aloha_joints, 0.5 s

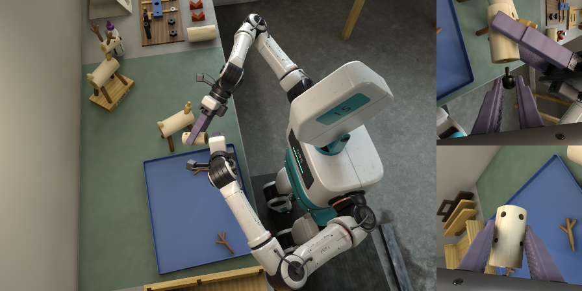R joints 124 67 -93 127 -86 59 113, 476 -152 238, 63 46 -63, -42 -48 -77, 43. L joints 111 23 -82 91 -47 60 65, 400 -121 269, -11 -76 -64, -1 -64 76, 19. Torso joints 371. Base. Camera 510 427 1324, -9 -44 -89, -97 23 -1
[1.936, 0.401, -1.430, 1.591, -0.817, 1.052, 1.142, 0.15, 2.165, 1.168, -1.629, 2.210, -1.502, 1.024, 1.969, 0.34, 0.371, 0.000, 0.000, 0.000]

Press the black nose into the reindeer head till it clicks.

[1.924, 0.391, -1.428, 1.568, -0.818, 1.057, 1.117, 0.00, 2.165, 1.168, -1.629, 2.209, -1.501, 1.023, 1.967, 0.26, 0.371, 0.000, 0.000, 0.000]
